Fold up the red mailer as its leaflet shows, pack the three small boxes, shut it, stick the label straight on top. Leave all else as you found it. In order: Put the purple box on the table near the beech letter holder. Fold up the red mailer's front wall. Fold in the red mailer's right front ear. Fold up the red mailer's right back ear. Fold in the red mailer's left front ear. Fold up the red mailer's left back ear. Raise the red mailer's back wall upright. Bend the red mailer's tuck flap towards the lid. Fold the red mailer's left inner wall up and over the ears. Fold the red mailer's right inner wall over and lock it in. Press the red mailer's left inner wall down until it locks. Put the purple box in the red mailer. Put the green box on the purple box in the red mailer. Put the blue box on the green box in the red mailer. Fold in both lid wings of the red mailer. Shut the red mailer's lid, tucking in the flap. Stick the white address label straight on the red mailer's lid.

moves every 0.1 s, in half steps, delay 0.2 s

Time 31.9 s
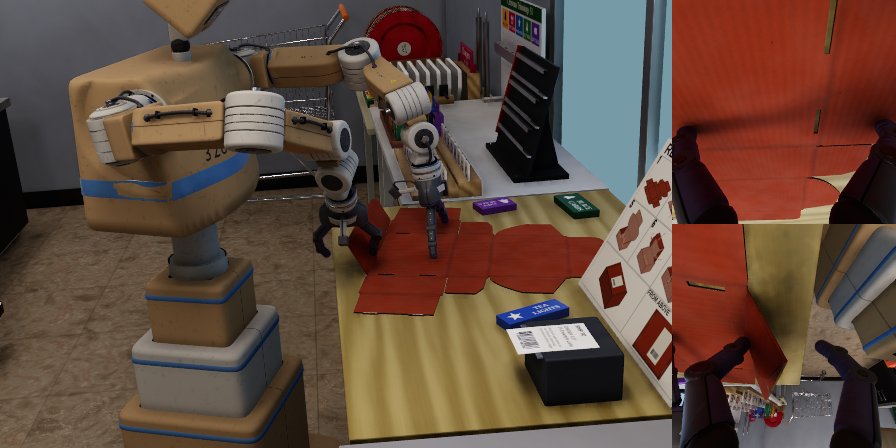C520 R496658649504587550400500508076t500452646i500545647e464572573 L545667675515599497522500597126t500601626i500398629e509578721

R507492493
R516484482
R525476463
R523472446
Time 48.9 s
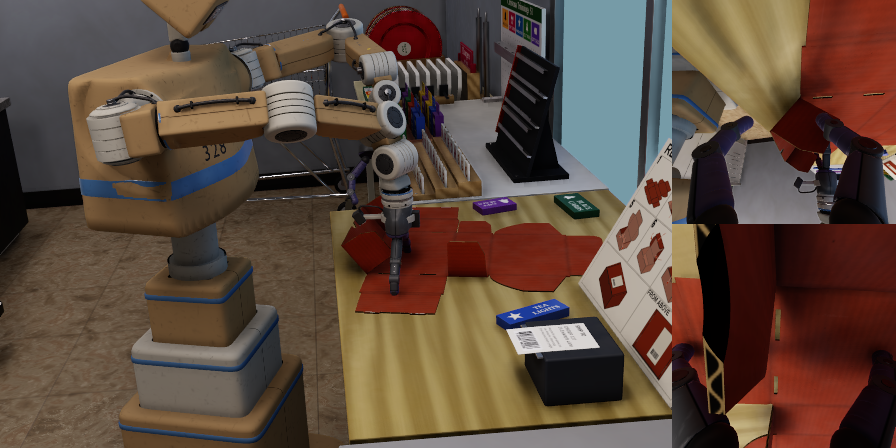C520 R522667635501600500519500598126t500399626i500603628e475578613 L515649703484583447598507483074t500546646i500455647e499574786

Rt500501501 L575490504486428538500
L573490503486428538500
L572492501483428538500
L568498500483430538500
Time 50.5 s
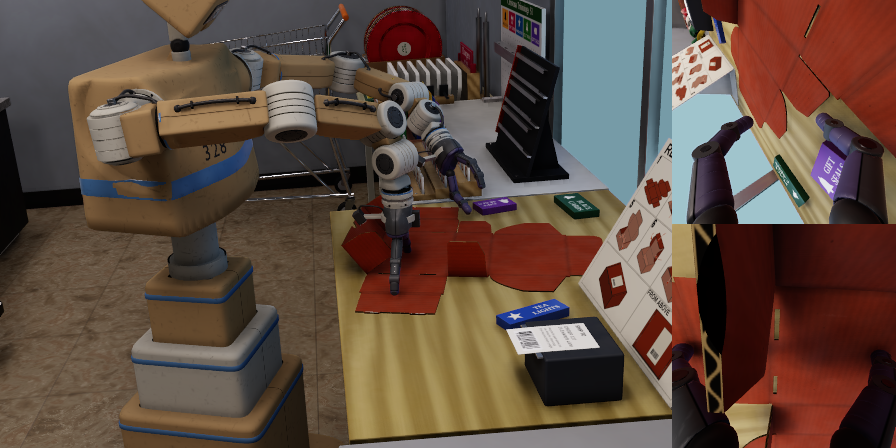C520 R522667635501600500519500598126t500399626i500602629e475578613 L567651701538560429472580553074t500546646i500455647e499593786

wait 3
L497498497
hold
Rt500501501
hold
hold
L497500500t500489500i500511500
L497504500
L499512501t500489500i500512500
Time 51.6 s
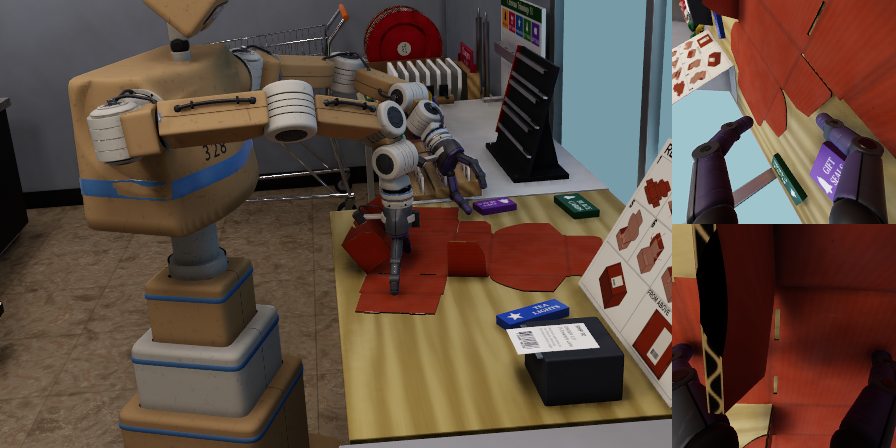C520 R522667635501600500519500598126t500398626i500602628e475578613 L567651701538560430472580553074t500546646i500456647e499593786

L499518501t500499499i500502499
L499520501t500490498i500514497
L499516501t500495500i500505500
L499514499
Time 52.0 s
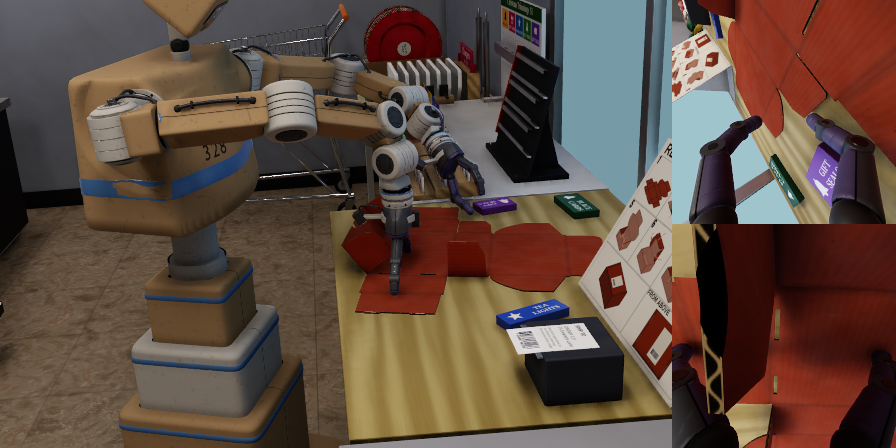C520 R522667635501600500519500598126t500398626i500602628e475578613 L566654701538560430472580553052t500535646i500467647e499595785

L497510497t500494499i500509499
L496504490t500499500i500499500
L496498484i500499500
L495496480
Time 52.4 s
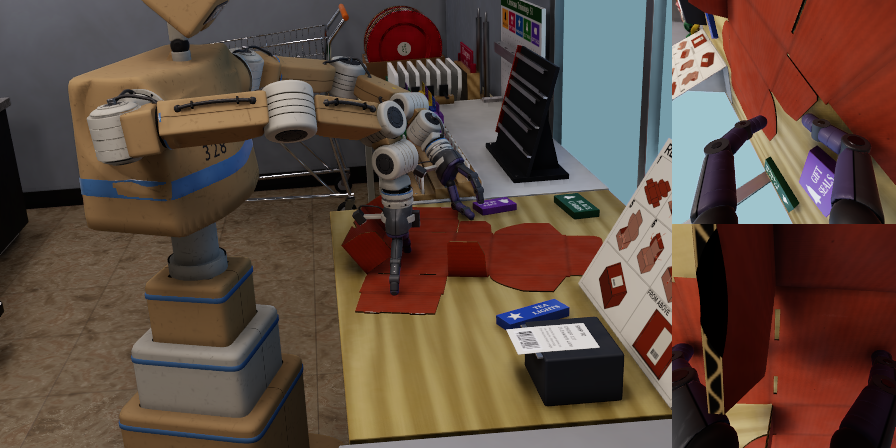C520 R522667635501600500519500598126t500398626i500602628e475578613 L566658701538560430472580553034t500527645i500476646e499596785

L495496480
L496498484
L496496490i500499500
L496494496
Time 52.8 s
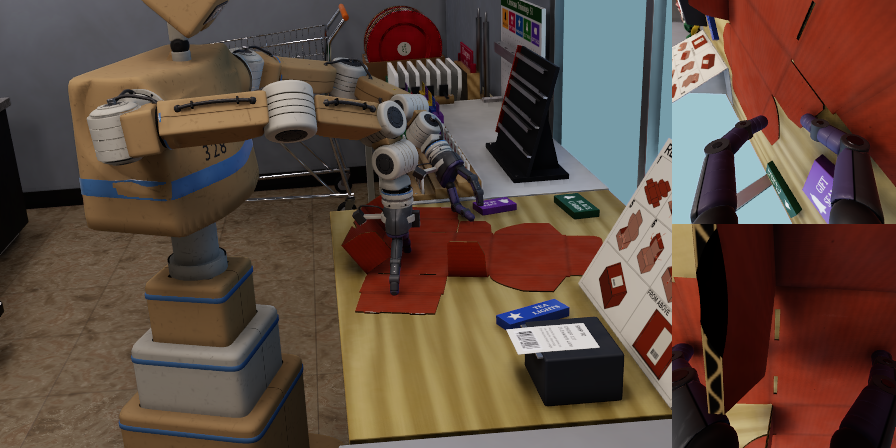C520 R522667635501600500519500598126t500398626i500602628e475578613 L566657697538560430472580553038t500528646i500473646e500597783

Rt500502502 L497488497t500501500
L499482499
L499476499
L499468496e504478502
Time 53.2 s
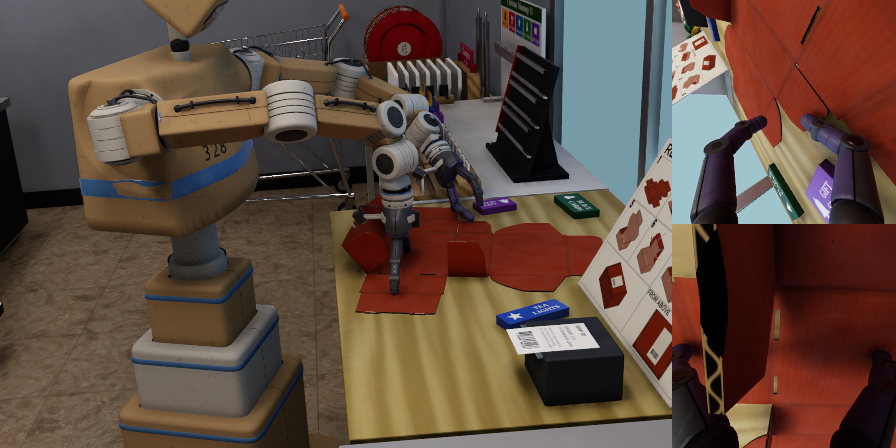C520 R522667635501600500519500598126t500398626i500602628e475578613 L566656696538560430472580553039t500528646i500472646e500596783

L497462491e506476500
L495458488
Rt500503502 L495460488
Ri500496503 L497466497
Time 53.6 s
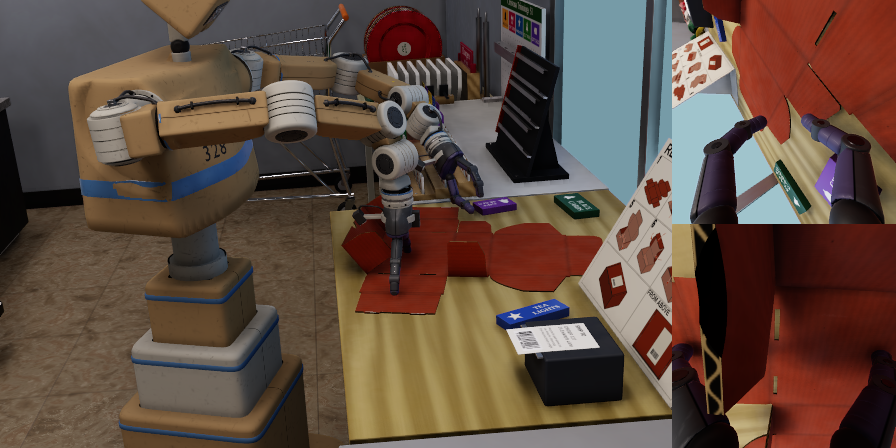C520 R522667635501600500519499598126t500398626i500602628e475578613 L565650695538560430472580553040t500529646i500472646e501592784

L501478510
L503504521
L505530528
L503546524
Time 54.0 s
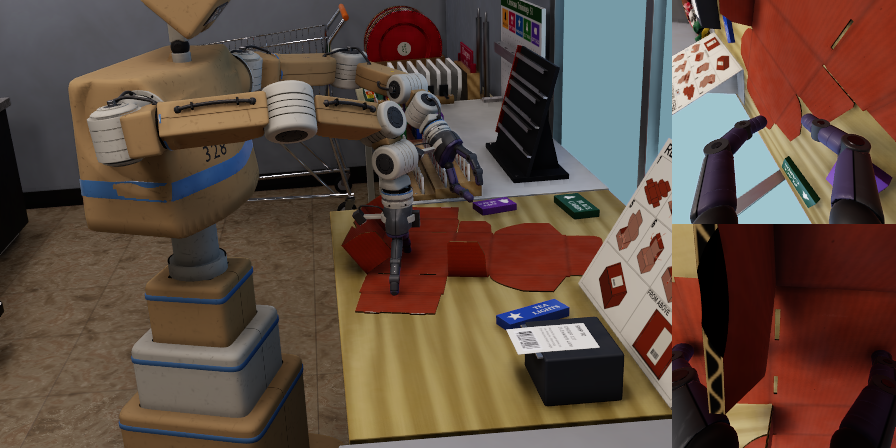C520 R522667635501600500519500598126t500399626i500602628e475578613 L565644696538560430472580553040t500529646i500472646e500590785

L502548517
L501538507
L499526501
hold
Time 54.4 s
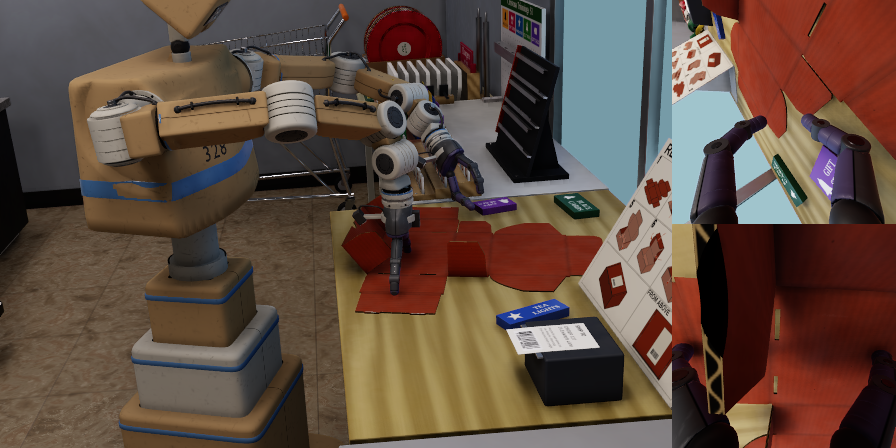C520 R522667635501600500519500598126t500399626i500602628e475578613 L566654701538560430472580553040t500529646i500472646e499595785

L497502500
hold
L499498499
hold
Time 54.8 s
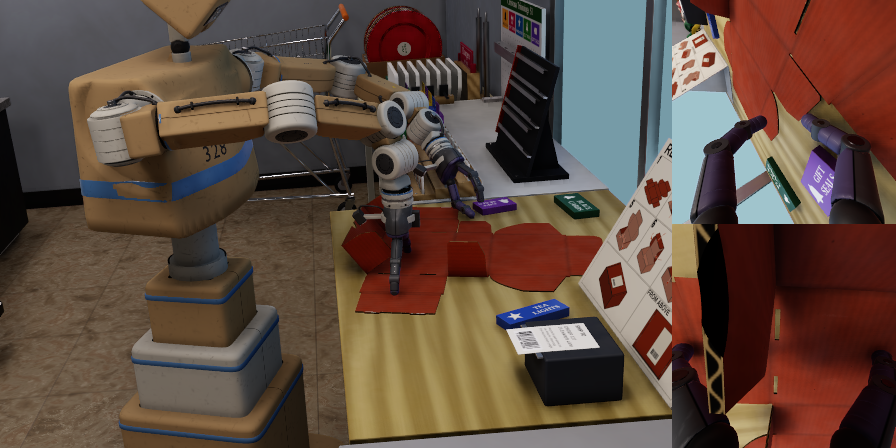C520 R522667635501600500519500598126t500399626i500602628e475578613 L566657701538560430472580553040t500529646i500472646e499596785

L499500499
L497502500
L497504500
L499504499500498500500
L497504491
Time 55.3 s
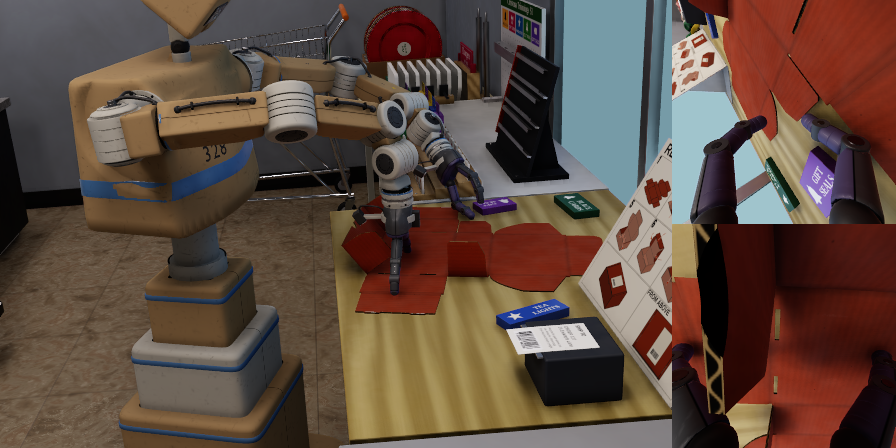C520 R522667635501600500519500598126t500399626i500602628e475578613 L566657701538560430472580553040t500529646i500472646e499596785

L495500486
L495498483
L494496479
L492496477t500500501
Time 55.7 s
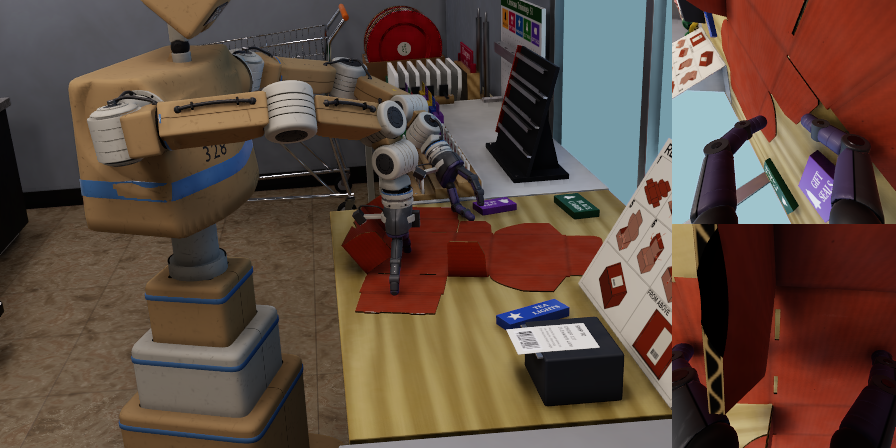C520 R522667635501600500519500598126t500399626i500602628e475578613 L566658700539560430471580553040t500529645i500472646e500597784

L491498476
Lt500498501
hold
Lt500496500
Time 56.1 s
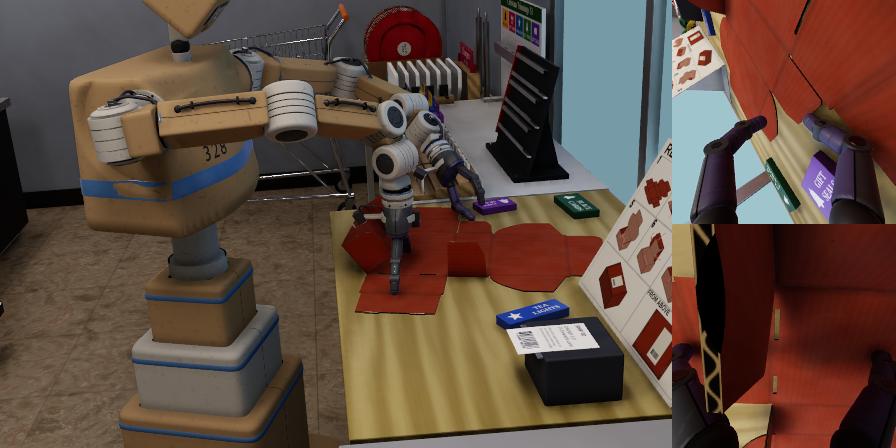C520 R522667635501600500519500598126t500398626i500602629e475578612 L567657699540561432471579554042t500531646i500472646e500596783

Lt500496500
Lt500495500
L489498480
Rt500502502 L489494480t500495500
L489486480
L488478478t500493499
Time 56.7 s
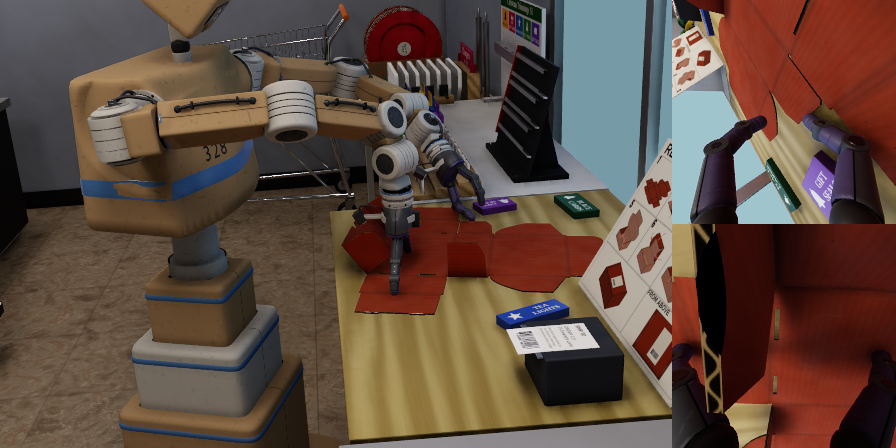C520 R522667635501600500519500598126t500398626i500602629e475578612 L567657699540561432472579555042t500531647i500472646e500596783

L488470478t500492499
Ri500497503 L488466478t500491499
Rt500503502 L491470481t500491499
L492476483
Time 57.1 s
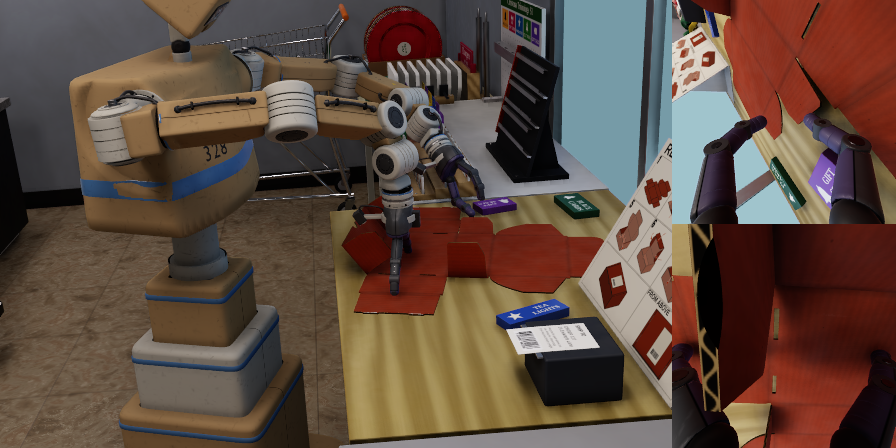C520 R522667635501600500520499598126t500398626i500602629e475578612 L566653698540561432472579554042t500530647i500472646e500594784

L495488486t500494499
hold
Lt500499499
Lt500501500
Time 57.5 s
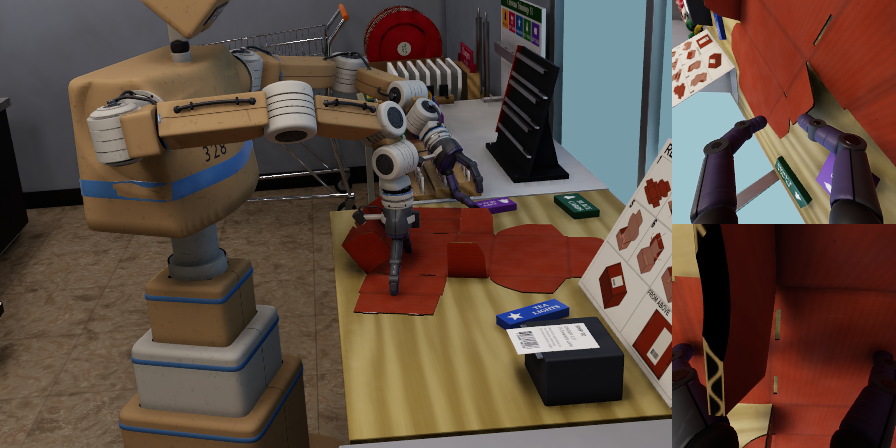C520 R522667635501600500520500598126t500399626i500603628e475578612 L566650697539561431471579554035t500524645i500472646e500593784

hold
Ri500495505 L497498491t500502501
L496492487t500503501
Ri500494505 L495486486
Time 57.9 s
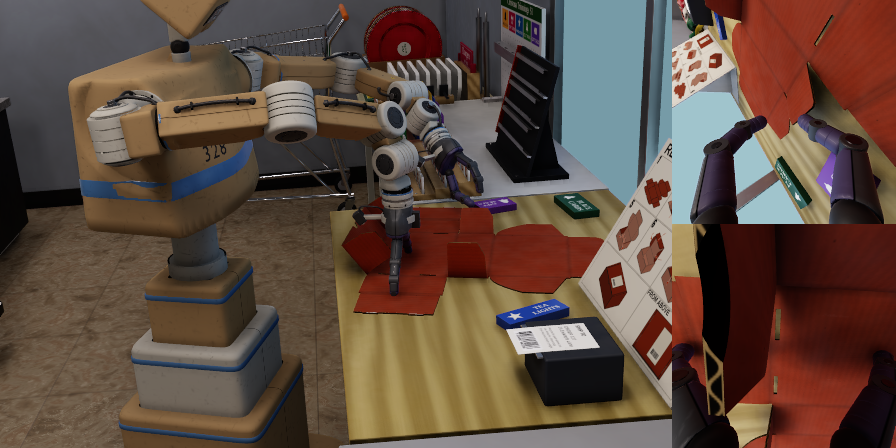C520 R522667635501600500520500598126t500399626i500603628e475578612 L566650697539561431471579553036t500525645i500472646e500593784

L495476483t500503501e506484495
L495472486e504484496
Rt500502502 L496476498t500503501
Ri500494505 L501490516
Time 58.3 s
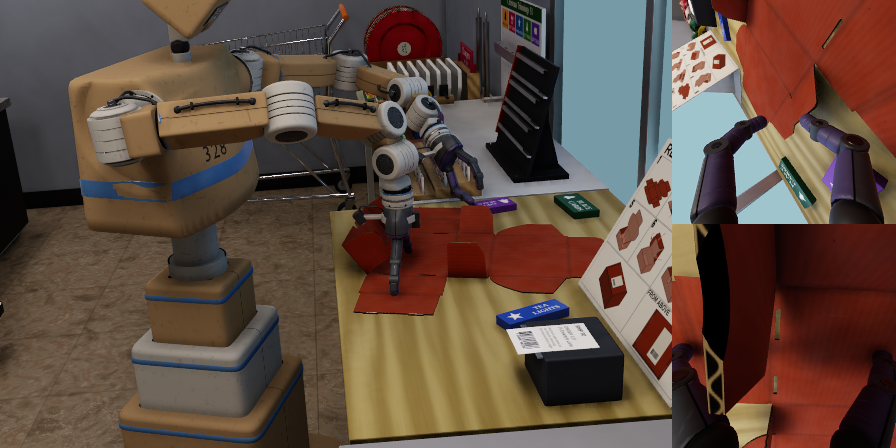C520 R522667635501600500520500598126t500399626i500603628e475578613 L565646694539560430471580553039t500528646i500472646e501591784

L503516527t500501500
Ri500493505 L505538528t500499500
L503546521
L501546513
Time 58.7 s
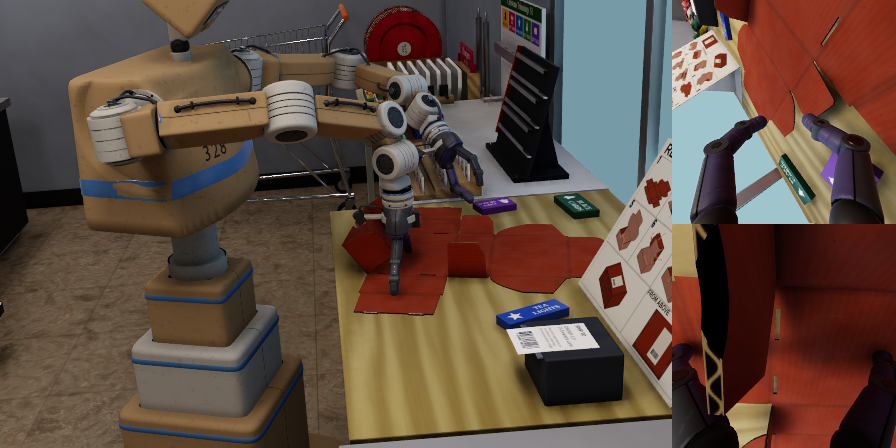C520 R522667635501600500520500598126t500398626i500603628e475578613 L566648699539560430471580553041t500529646i500472646e500592786

L500534506
Ri500495504 L497520500
L499508499
hold
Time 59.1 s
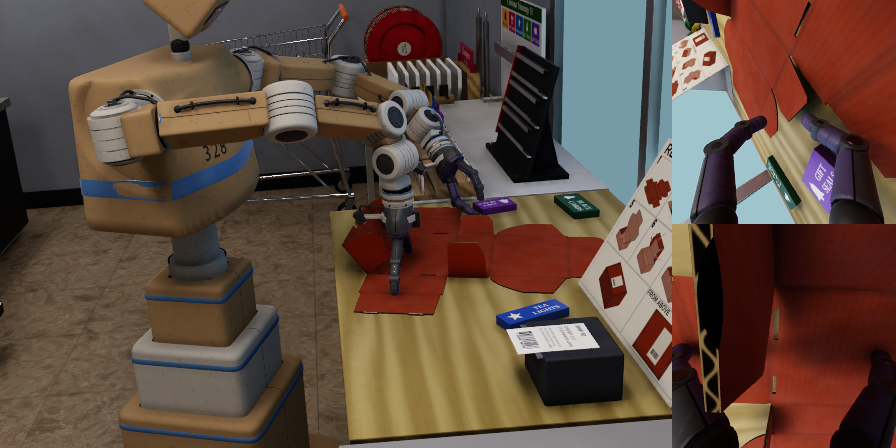C520 R522667635501600501520499598126t500398626i500602629e475578612 L566656701539560430471580553040t500528646i500472646e499596785

Ri500495504
hold
L497496497
Rt500503502i500495504 L499496493500502500500
L499498484500504500500
L501496475500508500500
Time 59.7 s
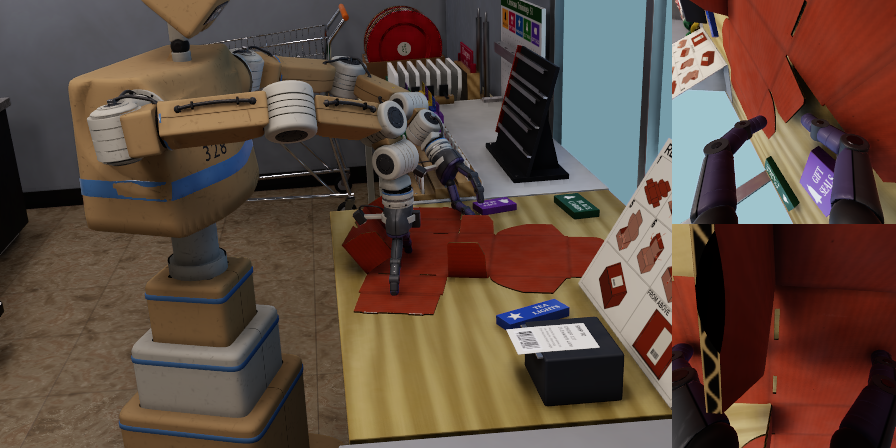C520 R522667635501600500520499598126t500398626i500602629e475578613 L566657700539560430471580553040t500528646i500472646e499596785

L503492468503510500500
Rt500503502i500495504 L500476462503514500500
L496462460503518500500
L492452456503520500500
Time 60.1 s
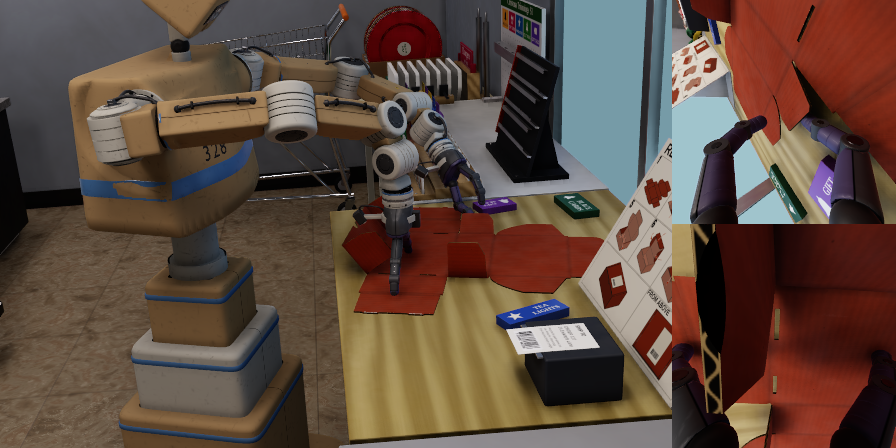C520 R522667635501600500520500598126t500399626i500602628e475578612 L567656695534561428474579555040t500529646i500472646e503595780

L488448446503522500500
L485462437504524502500
L484482433504524502500e525478436
L484506433503520500500t500499499e525492433
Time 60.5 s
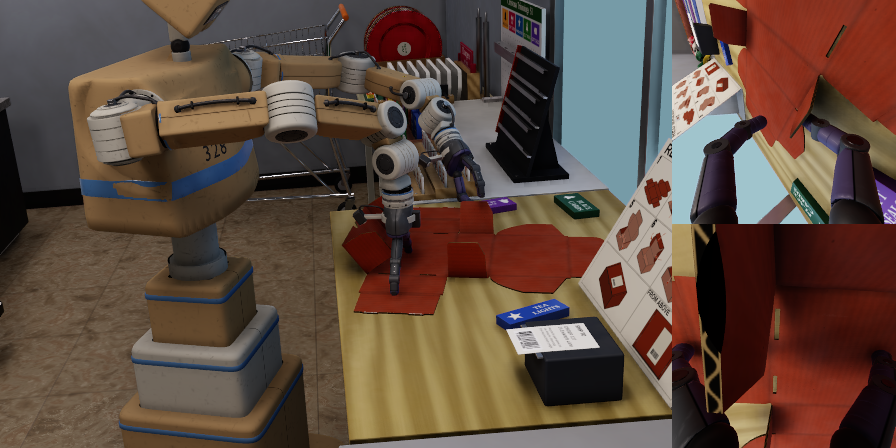C520 R522667635501600500520500598126t500399626i500602628e475578613 L565647685523562425483578560041t500529646i500472646e507590771

Rt500502502i500495504 L484524436501518501500
L486538450501512501500
L489540464
L492532480
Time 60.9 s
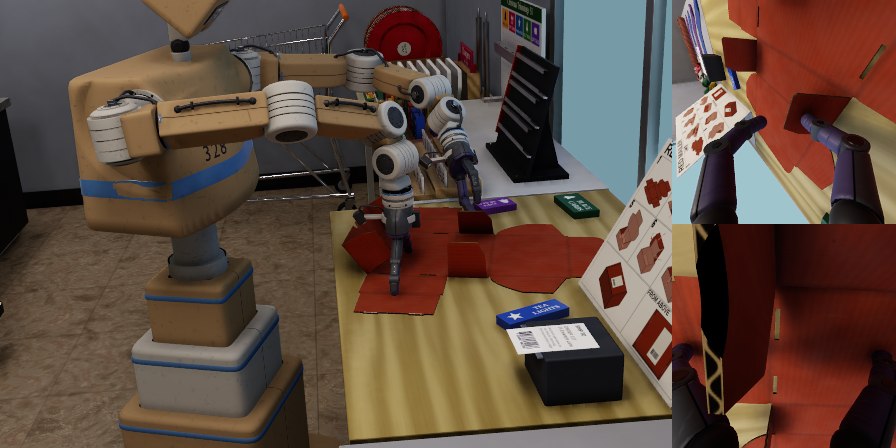C520 R522667635501600500520500598126t500398626i500602628e475578613 L562649672511564424491577563040t500529646i500472646e511590759

L495520488500500500500
hold
hold
L501486507t500500501
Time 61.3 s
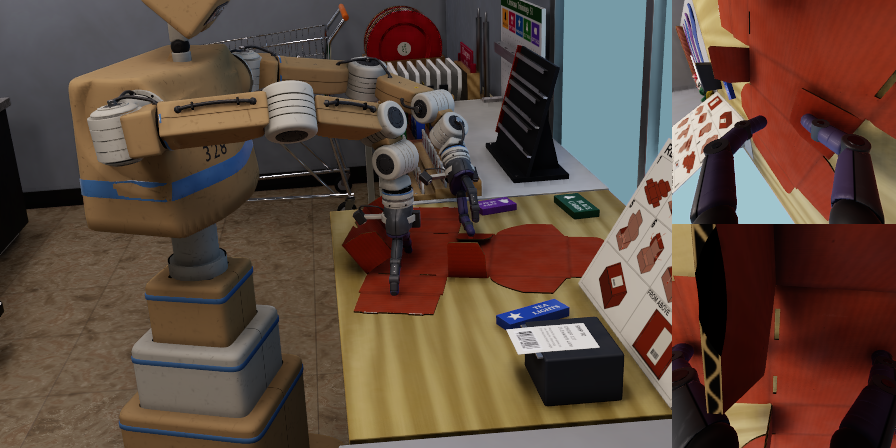C520 R522667635501600500520500598126t500398626i500602628e475578613 L561656668510564424492577564039t500528645i500472646e511593756

L502472514501500499500
L505460526507498493500t500501501
L503454533516498488500
L503460533532498478500
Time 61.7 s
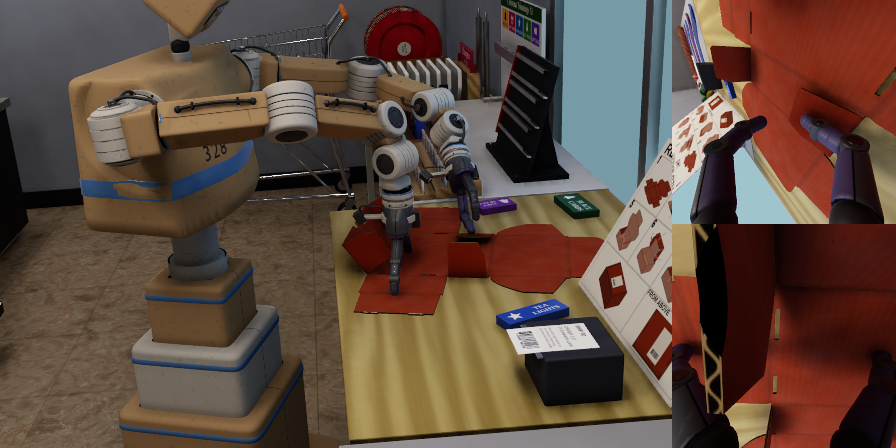C520 R522667635501600500520500598126t500398626i500602628e475578613 L561652670511565425492576564039t500528646i500472646e511590759

L505472528549500468500
L506490521561504460500
L508504517567506457500e506436424
L511518512568508459500
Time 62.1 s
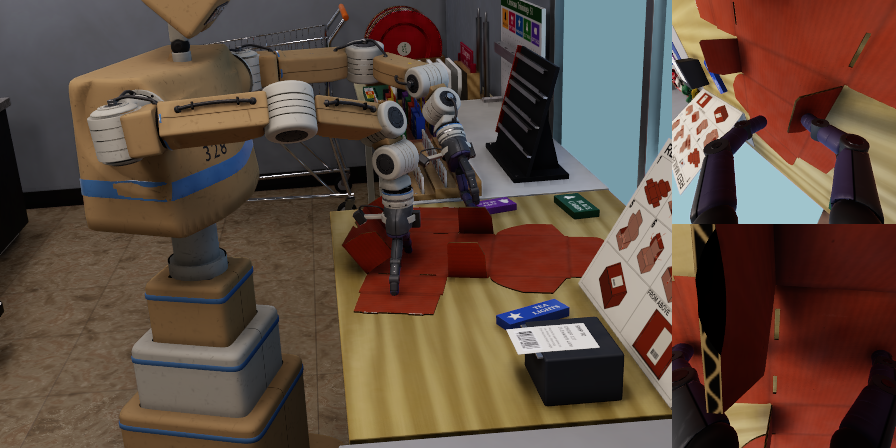C520 R522667635501600500520500598126t500398626i500602628e475578613 L563646677524579443504558582040t500529646i500472646e512578757

L514524509565508461500
L510520505551506469500
L506514503536506477500
L503506503519504488500
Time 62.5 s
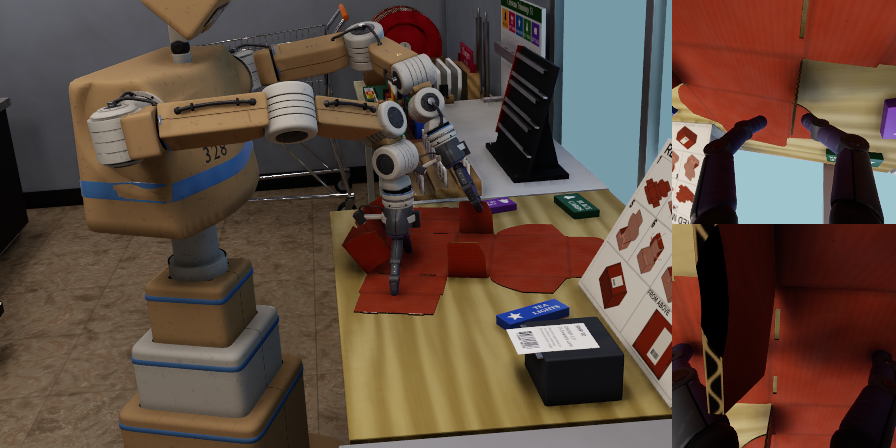C520 R522667635501600500520500598126t500398626i500602628e475578613 L566650680545587479519513597040t500529646i500472646e512571739

L500502503507500496500
hold
Rt500503502
Lt500494499i500504500
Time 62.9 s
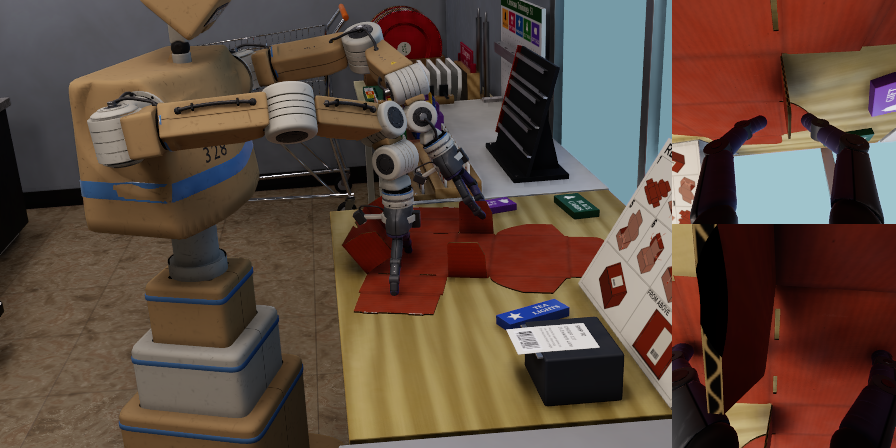C520 R522667635501600500520500598126t500398626i500602628e475578613 L567652681552585488522500598040t500529646i500472646e511571735

hold
Lt500494500i500504501
Lt500496500i500504500
Lt500496500i500505500
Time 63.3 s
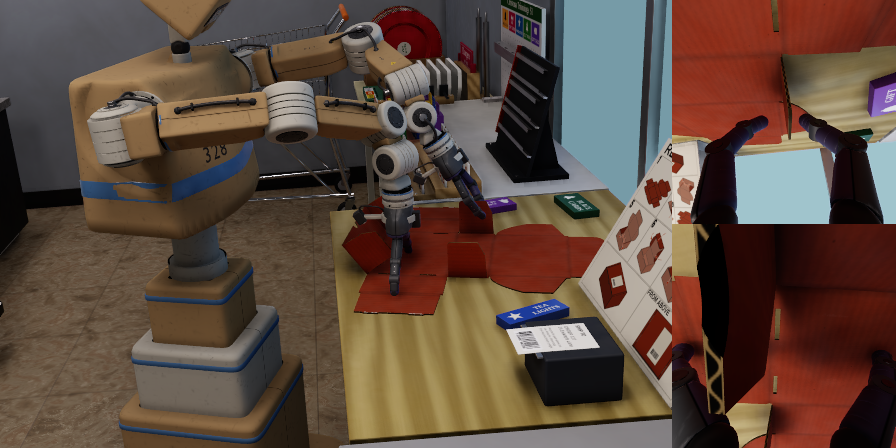C520 R522667635501600500520500598126t500399626i500603628e475578613 L567652681552585489521500598032t500524646i500475646e511571735

Lt500495500i500506500
Lt500495500i500505500
Lt500496500i500505500
Lt500495500i500505500
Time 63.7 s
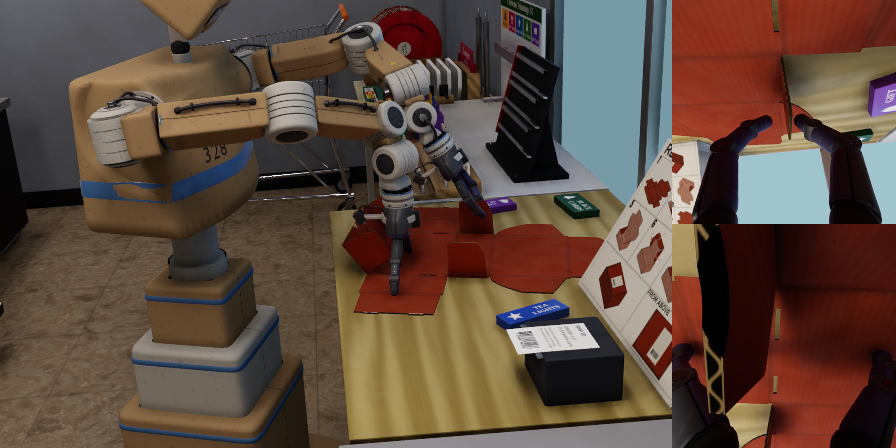C520 R522667635501600500520500598126t500399626i500603628e475578613 L567652681552585489521500598021t500518646i500480647e511571735

Rt500502502 Lt500495500i500505500
Lt500495500i500505500
Lt500495500i500505500
Lt500495500i500505500
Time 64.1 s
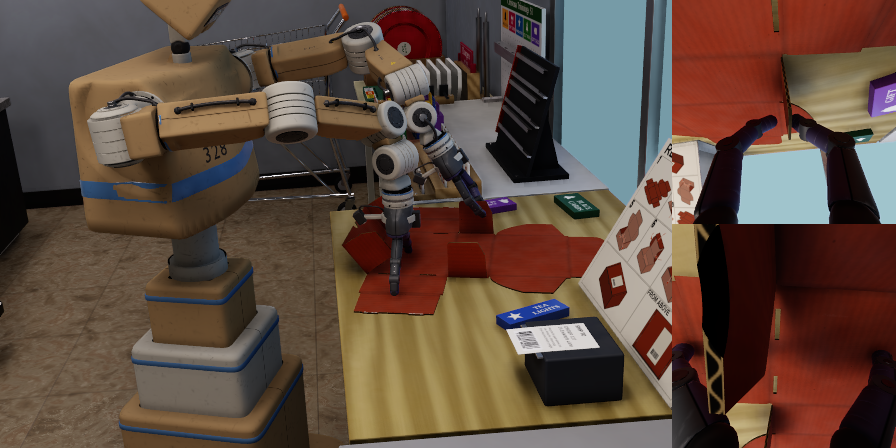C520 R522667635501600500520500598126t500399626i500603628e475578613 L567652681552585489521500598010t500512646i500486647e511571735

Ri500494505 Lt500495500i500505500
L497496500t500496500i500505500
L493492501t500498499i500504498
L484486504t500493496i500512494
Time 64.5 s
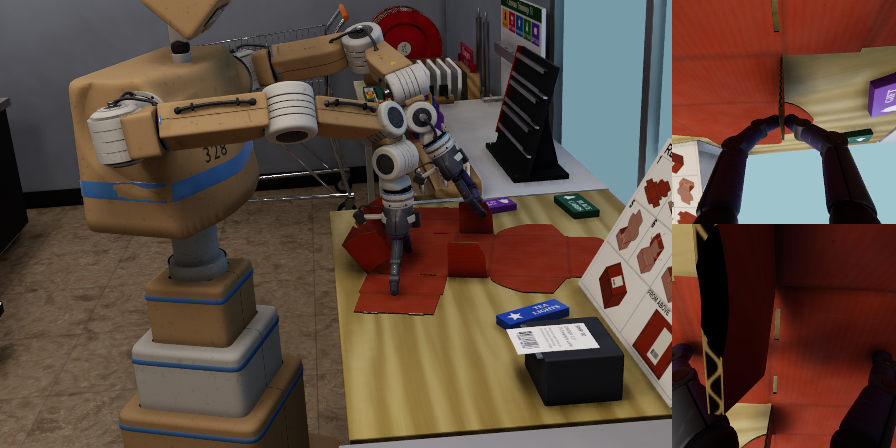C520 R522667635501600500520500598126t500398626i500603628e475578613 L567652681552585489521500598001t500507646i500490647e511571735

L473478509t500488493i500519490
L460472513t500486492i500520489
L451474512t500486493
L444478511
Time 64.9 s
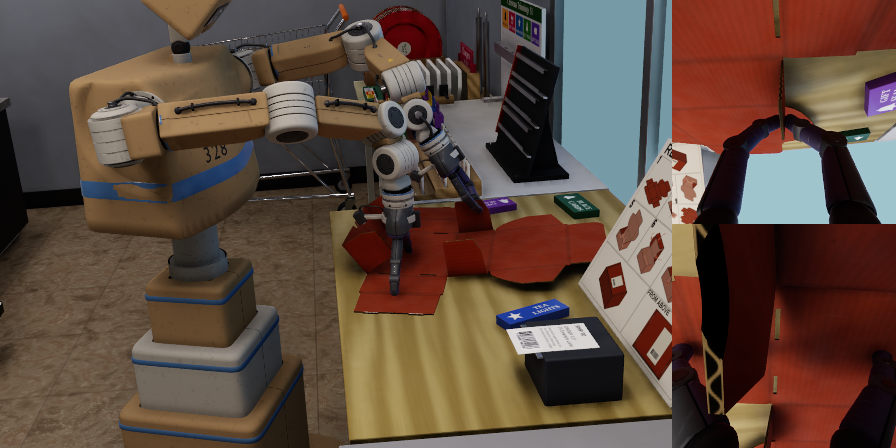C520 R522667635501600500520500598126t500398626i500603628e475578613 L564649682552585488521500598000t500507646i500492646e511568738

L444486511
L442494511
Ri500493506 L442502511e500494503
L444512511e500496500
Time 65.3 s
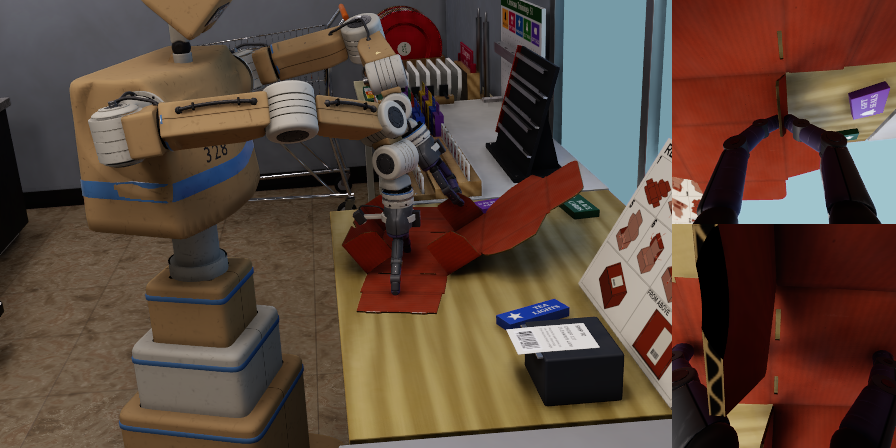C520 R522667635501600500518500598126t500399626i500603628e475578613 L553646684552584488521500598000t500506646i500492646e511566741

Ri500492506 L452520510
L459524506
Ri500491507 L472520505
L484516504
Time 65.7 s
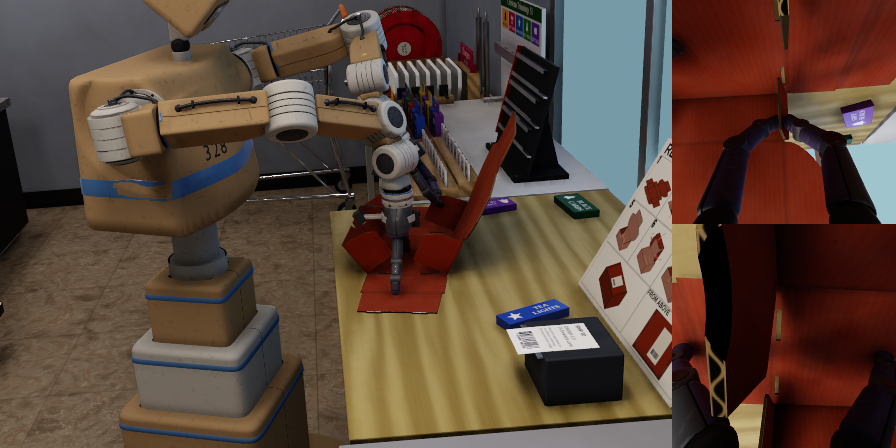C520 R522667635501600500517500598126t500399627i500604628e475578613 L544649686553584488521500598000t500506645i500492646e511566741

hold
hold
Ri500491507
Rt500501501
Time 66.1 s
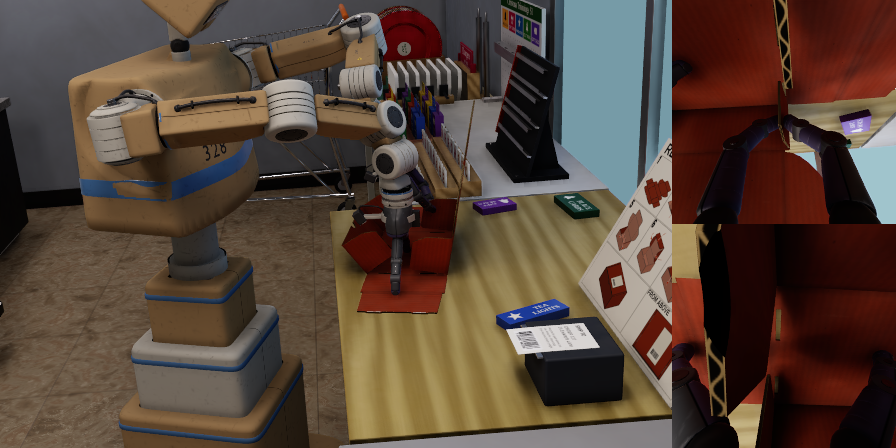C520 R522667635501600500517500598126t500399627i500603628e475578614 L541650687553584488521500598000t500506645i500492646e511567741

R490512495
R490496495 L494508500
R490474495i500490507 L491510503
R490438495i500491507 L489514502
R492410491496500501500t500499499i500497502 L486516502
R490410471500488497500i500505496e489428461 L486516502
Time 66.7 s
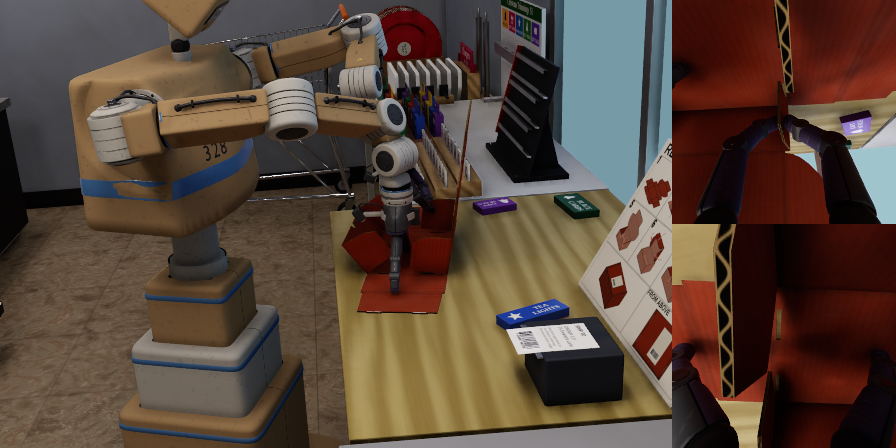C520 R521664635500600498519502598126t500400627i500596633e475574614 L541651687553584488521500598000t500505645i500492646e511567741

R486428447506474495500i500507495e483434417 L490514501
R482452416510460490500i500506495
R480472399515448486500
R479488402518440484500
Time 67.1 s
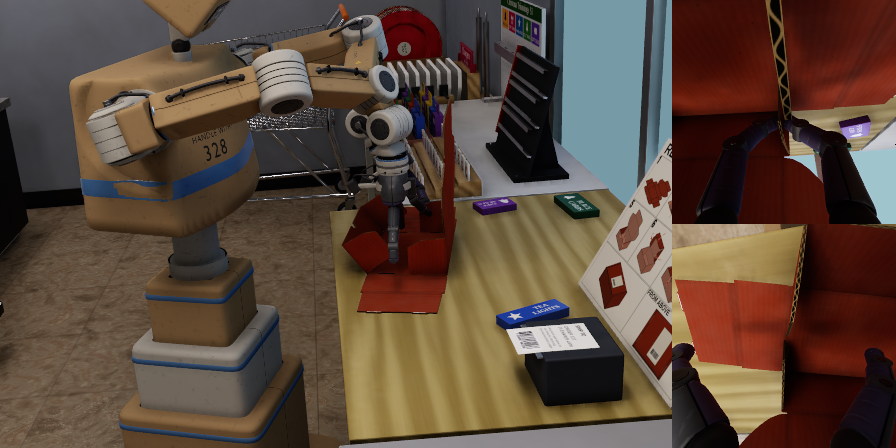C520 R520648628503600500507500600126t500399626i500600630e471561598 L539653687553584488521501598000t500505645i500492646e511568740

R482496422518438481500
R489508453518434478500 L497506503
R495518480519428477500i500503498
R497526497521428475500
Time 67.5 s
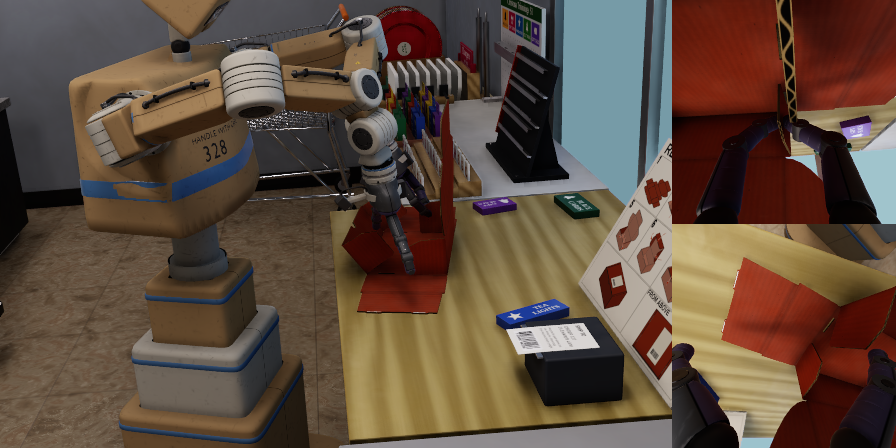C520 R517646610513598515464491593126t500399626i500600630e460560572 L539653687553584488521500598000t500505645i500492646e511568740

R498526504521428472500
R500528506521426472500
R503528509521428472500
R505528520524436473500
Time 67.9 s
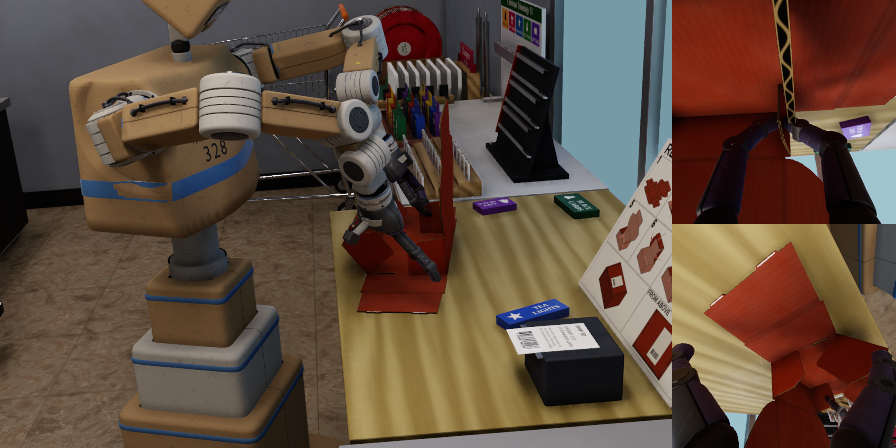C520 R516651609517591537421490560126t500399626i500603628e456567563 L539653687553584488521500598000t500505645i500492646e511568741

R509524539528450474500
R512524563535468476500
R517520580539486480500
R514516574534496487500
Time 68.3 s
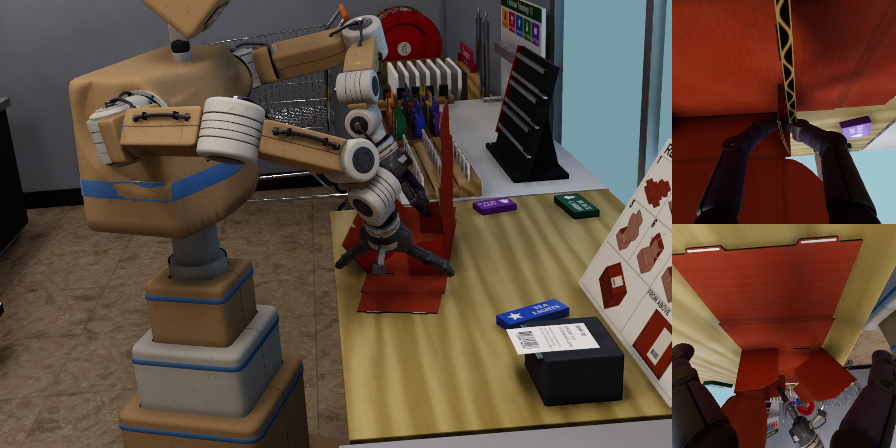C520 R518657616513580559402500521126t500399626i500603628e457577562 L539653687553584488521500598000t500505645i500492646e511568740

R511508553524500491500
R505502528
Lt500488495i500521490
R498498504501500499500
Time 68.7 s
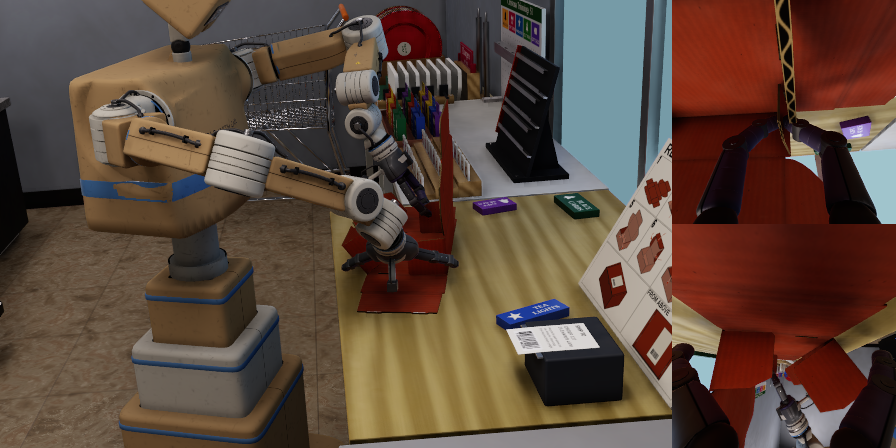C520 R521660629516564575402504517126t500399626i500603628e458587563 L539653687553584488521500598000t500505645i500492646e511568740

R499498501
hold
hold
hold
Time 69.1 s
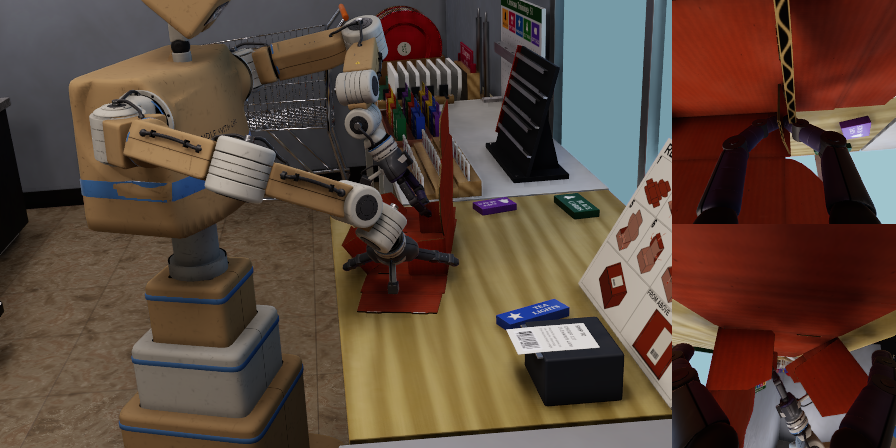C520 R521660629517563576402505517126t500399626i500603628e458588563 L539653687553584488521500598000t500505645i500492646e511568740

hold
R500496503
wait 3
R498498507
R498498515501500499500
R500496527504500499500
